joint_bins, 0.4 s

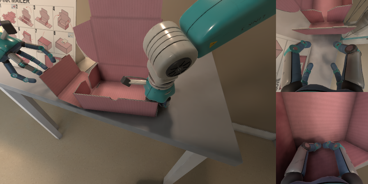R joints 84 19 -108 98 -126 64 -19, 420 -46 819, 37 -3 -93, 60 -75 27, 11, tips 0 -12 122, 11 0 122, 0 13 123, -12 0 123. L joints 44 71 -59 87 -67 56 -131, 472 343 890, 11 -55 -83, -79 -55 26, 79, tips 0 46 123, 46 0 123, 0 -46 123, -45 0 123. Torso joints 499. Base. Head 2 44. Camera 159 4 1097, 72 3 -69, 4 -100 0

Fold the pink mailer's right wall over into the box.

128 128 128 128 128 128 128 0 128 129 127 129 128 129 129 127 127 128 128 128 164 144 121 172 90 143 197 132 128 123 128 123 128 128 128 133 128 133 128 128 128 128 128 128 128 128
